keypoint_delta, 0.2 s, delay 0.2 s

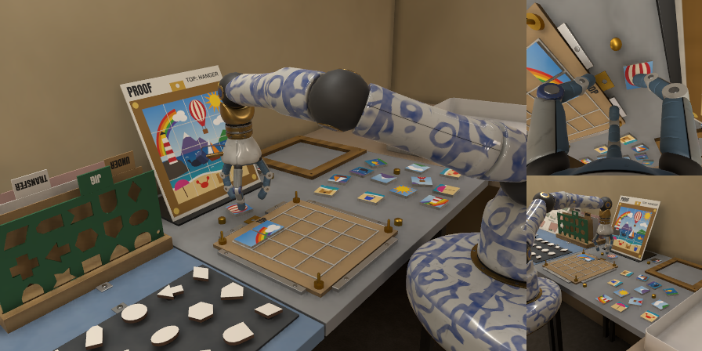R -67 446 978, 1 100 0, 18 0 98, 62, tips 0 -39 147, 34 19 147, -34 19 147. Base. Camera 1321, -2 37 93, 100 6 0

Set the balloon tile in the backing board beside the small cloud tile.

R480517537492500502504500499t500501500i499500500m501500500 B500500500
